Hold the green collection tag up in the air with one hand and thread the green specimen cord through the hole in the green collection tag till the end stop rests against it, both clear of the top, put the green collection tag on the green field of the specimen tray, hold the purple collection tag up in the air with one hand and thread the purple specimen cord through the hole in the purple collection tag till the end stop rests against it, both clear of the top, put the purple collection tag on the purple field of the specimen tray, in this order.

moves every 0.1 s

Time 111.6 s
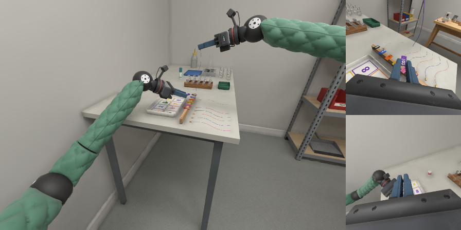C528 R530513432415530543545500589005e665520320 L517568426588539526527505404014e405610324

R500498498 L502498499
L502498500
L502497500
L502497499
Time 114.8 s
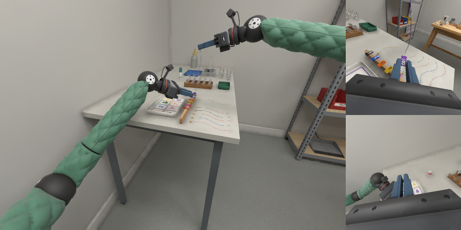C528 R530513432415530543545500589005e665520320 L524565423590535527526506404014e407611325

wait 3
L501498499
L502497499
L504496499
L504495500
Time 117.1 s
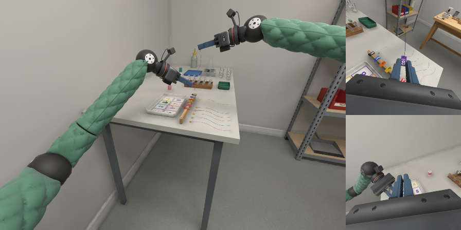C528 R530513432415530543545500589005e665520320 L522551421583551522526500403014e405594330

L504488495494500508500
L502491495496500506500
L500494496
hold
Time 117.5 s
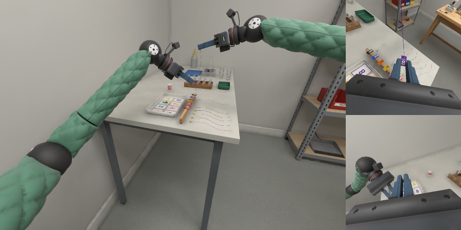C528 R530513432415530543545500589005e664520320 L523549419579558519526497403014e407585332

L500498499500500500500
L500498499
hold
hold
hold
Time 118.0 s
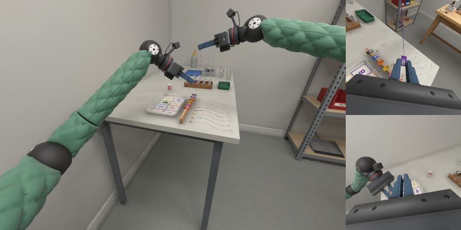C528 R530513432415530543545500589005e665520320 L523549419579558519526497403014e407585332

R499499498 L500497502499500501500
R499500498 L502495505498500503500
R500501498501500501500 L505493509497500505500
R500503498502500502500 L507492511496500507500
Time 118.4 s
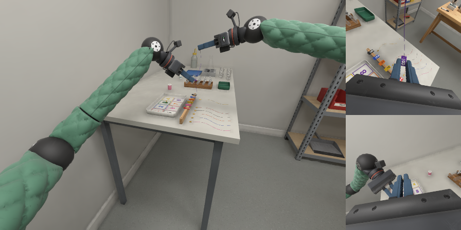C528 R530514432415529543545500589005e665521320 L524547422577562517526495404014e410580334

R500504498501500502500 L508491511495500508500
R499504498501500502500 L508490510494500508500
R499504498502500503500 L508490508495500506500
R499505498502500503500 L507490507496501505500
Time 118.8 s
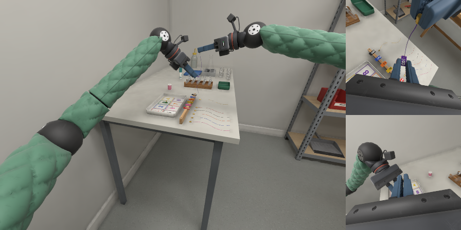C528 R530517432414525544545500589005e666524320 L528544427570571511526489404014e419568337

R500505498501500503500 L507491507496501504500
R500504497501500503500 L508491506497500503500
R500504498502500502500 L507492506499499501500
R499505498502500502500 L505492506500499498500
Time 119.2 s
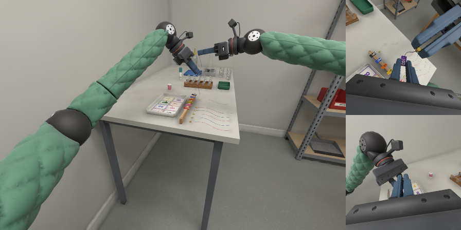C528 R530519431413521544545500589005e667528320 L530541430567574508526486404014e426560339

R499505498501500503500 L502492504502499495500
R500505498501500503500 L499493502505499493500
R499505498502500502500 L496493498507499491500e490516499
R499504497502500502500 L494493495508499490500
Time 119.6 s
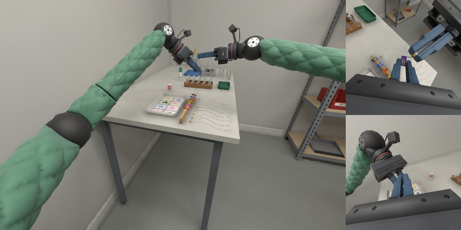C528 R530522432412517544545500589005e668532320 L531539432572568512526489404014e423564338

R499504497501500503500 L493492494508499490500
R500505498501500503500 L493492494507500491500
R501503498501500502500 L495493495506500494500
R500501498501500501500 L496495496504500497500
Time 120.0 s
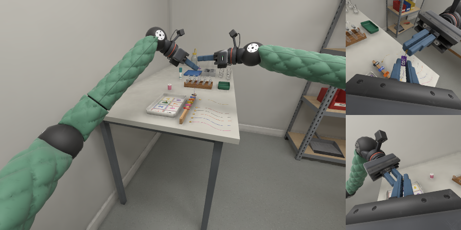C528 R530525432411513545545500589005e669536320 L528536430581556520527497404014e417573336

hold
hold
hold
hold
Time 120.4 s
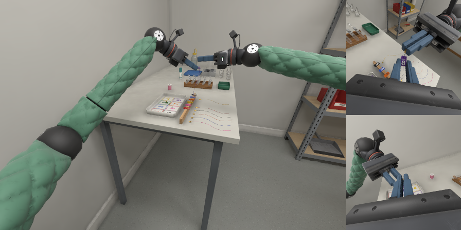C528 R530526432411512545545500589005e669536320 L528536430581555521526498404014e416574336

hold
hold
L499497498
L499495498500500499500
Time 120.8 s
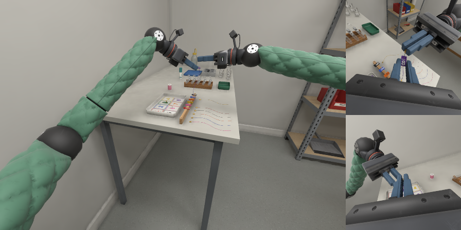C528 R530526432411512545545500589005e669536320 L528536430581555521526498404014e416574336

R499498497 L499491498
L498488498500500499500
L498485498500500499500
L498487499
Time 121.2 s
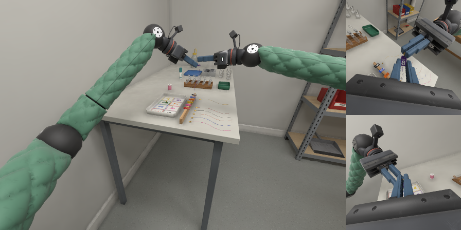C528 R530526431411512545545500589005e669536320 L527532430582553521526497404014e417572336

L498490499
L498493499
L499494499
hold
